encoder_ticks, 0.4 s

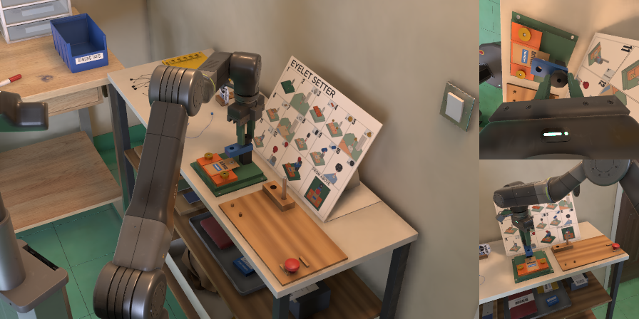R joints -23 55 46 0 80 113, 701 204 107, 0 0 -100, 100 -1 0, 32. Torso joints 425. Base. Camera -492 -709 1136, 63 50 -59, 62 -79 0
1784,2670,2566,2049,2954,3339,32,425,0,0,2048

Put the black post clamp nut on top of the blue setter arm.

1784,2671,2564,2048,2956,3863,21,425,0,0,2048
